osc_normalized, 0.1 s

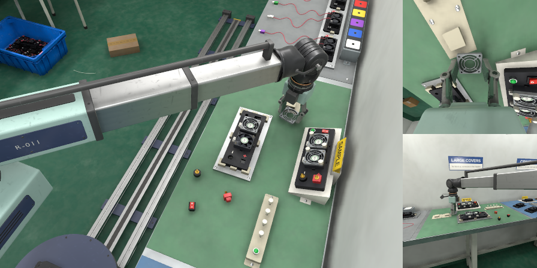R 651 -614 24, 4 0 -100, -32 -95 -2, 49. Base. Camera -75 -612 796, 56 23 -79, 37 -93 0

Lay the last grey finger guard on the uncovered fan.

[-0.090, 0.058, 0.073, -0.001, 0.002, 0.045, 0.05, 0.000, 0.000, 0.000]
